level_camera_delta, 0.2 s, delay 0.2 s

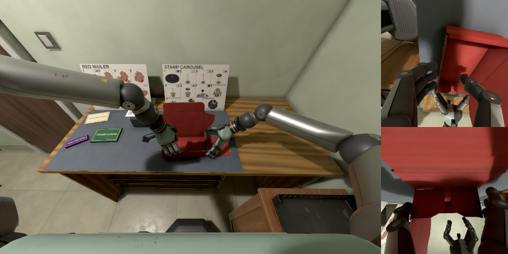R 85 564 401, -78 62 -7, 12 4 -99, 126, tips 0 -75 143, 23 85 141, 0 85 141, -23 85 140. L -68 502 329, 33 94 6, -12 -2 99, 46, tips 0 41 145, 23 -23 147, 0 -23 146, -23 -23 146. Base. Head 0 48. Camera 612, 0 75 67, 100 0 0

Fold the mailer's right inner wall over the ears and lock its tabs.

R500500500t500500500i500500500m500500500r500500501 L503546498501508499489t500492500i500501500m500501500r500501500 B500500500
